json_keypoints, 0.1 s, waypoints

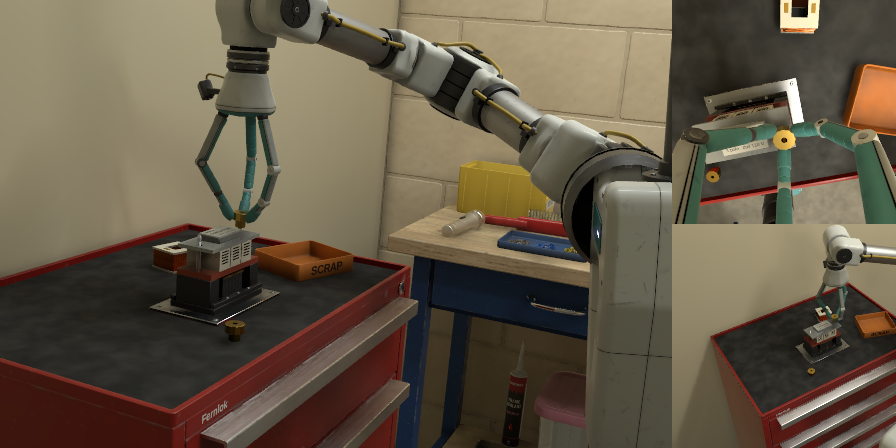R 555 -273 123, 0 0 -100, -80 -60 0, 18, tips 0 -15 198, 14 7 199, -14 8 199. Base. Camera 154 866 392, 22 -95 -22, -97 -24 7
{"arm": {"points": [555.3, -272.9, 242.6, 570.4, -261.5, 122.5, 539.6, -284.4, 122.6], "thumb": [0.0, -15.3, 197.6], "index": [13.6, 7.1, 198.6], "middle": [-13.8, 8.4, 198.7]}, "base": [0.0, 0.0, 0.000]}

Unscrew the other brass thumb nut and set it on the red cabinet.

{"arm": {"points": [546.5, -275.2, 265.2, 555.9, -268.0, 145.2, 536.5, -282.2, 145.2], "thumb": [0.0, -5.7, 195.1], "index": [-2.4, 0.2, 192.6], "middle": [0.2, -1.6, 192.7]}, "base": [0.8, 0.1, 0.000]}
